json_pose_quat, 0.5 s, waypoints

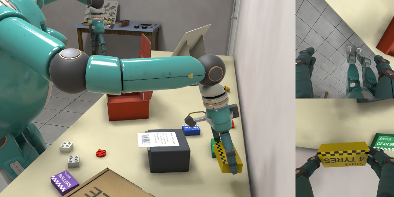R 567 -571 90, 28 -9 -95, 31 95 0, 92, tips 0 -57 146, 12 52 147, -12 52 147. L 351 258 177, 0 -1 -100, 17 -99 1, 126, tips 0 75 145, 12 -74 147, -12 -74 147. Base. Camera 199 -1069 498, 27 88 -40, 96 -29 1
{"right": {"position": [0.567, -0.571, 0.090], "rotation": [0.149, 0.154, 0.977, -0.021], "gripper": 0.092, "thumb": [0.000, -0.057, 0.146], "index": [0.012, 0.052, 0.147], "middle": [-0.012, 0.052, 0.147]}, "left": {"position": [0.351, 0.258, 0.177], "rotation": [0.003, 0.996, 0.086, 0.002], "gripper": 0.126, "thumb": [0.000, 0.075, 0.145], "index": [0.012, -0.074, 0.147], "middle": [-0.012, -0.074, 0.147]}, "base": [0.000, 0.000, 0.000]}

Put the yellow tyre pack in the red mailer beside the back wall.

{"right": {"position": [0.511, -0.493, 0.137], "rotation": [0.149, 0.135, 0.979, -0.021], "gripper": 0.077, "thumb": [0.000, -0.047, 0.146], "index": [0.012, 0.044, 0.147], "middle": [-0.012, 0.045, 0.147]}, "left": {"position": [0.351, 0.258, 0.176], "index": [0.012, -0.073, 0.147]}}
